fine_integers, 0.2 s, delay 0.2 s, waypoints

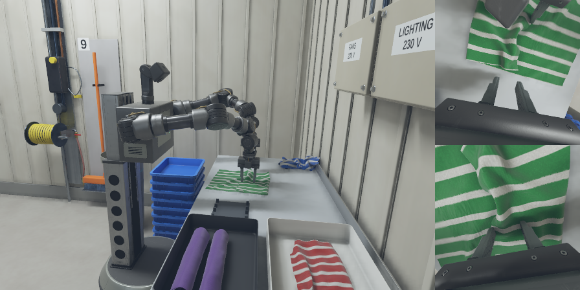R 589 -19 14, 0 0 -100, 100 -6 0, 53. L 590 150 77, 0 -21 -98, -100 1 0, 35. Base. Camera 609 -1401 558, -13 96 -25, 99 14 1
58899,-1912,1450,-22843,-21524,-15,5338,58984,14989,7697,21037,-21172,2226,3500,0,0,0

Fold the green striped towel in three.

58508,-2272,4237,-22831,-21556,-24,3654,59395,14352,7540,21030,-21180,2245,5152,-30,0,-1
